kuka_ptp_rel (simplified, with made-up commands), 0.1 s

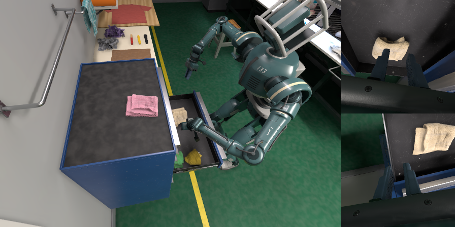R joints 82 88 -100 130 73 -55 38, 367 -309 803, 31 20 -93, -16 97 16, 20. L joints 55 38 -78 95 79 -55 -42, 460 64 710, 7 -52 -85, 100 0 8, 31. Torso joints 303. Base. Camera 712 651 1639, -15 -60 -79, -98 19 4

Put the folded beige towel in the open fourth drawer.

R: PTP_REL {A1 0.00, A2 0.03, A3 0.00, A4 -0.01, A5 0.03, A6 0.02, A7 -0.05}
L: PTP_REL {A1 -0.97, A2 -1.75, A3 -0.19, A4 -2.19, A5 0.43, A6 0.96, A7 -1.58}
